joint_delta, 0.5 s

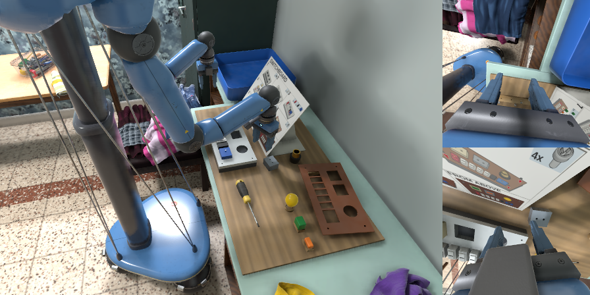R joints -17 10 95 0 -105 -12, 478 -93 890, 0 0 -100, 48 -88 0, 58. L joints 24 -8 121 0 -113 -115, 349 338 919, 0 0 -100, 100 -1 0, 55. Torso joints 753. Base. Camera 111 -872 1681, 18 70 -69, 97 -24 0

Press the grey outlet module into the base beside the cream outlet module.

R580506450500548597500 B500500500
